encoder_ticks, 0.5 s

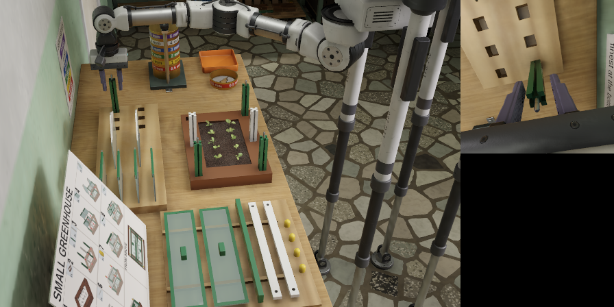R joints 44 93 -91 48 92 -91 -85, 886 -234 121, 1 0 -100, 100 -2 1, 38. Torso joints 640. Base. Camera 779 1312 1013, -14 -78 -61, -99 17 1
2549,3102,1013,2598,3099,1017,1084,38,640,0,0,2048

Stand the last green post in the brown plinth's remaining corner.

2549,3102,1015,2598,3098,1016,1081,0,640,0,0,2048
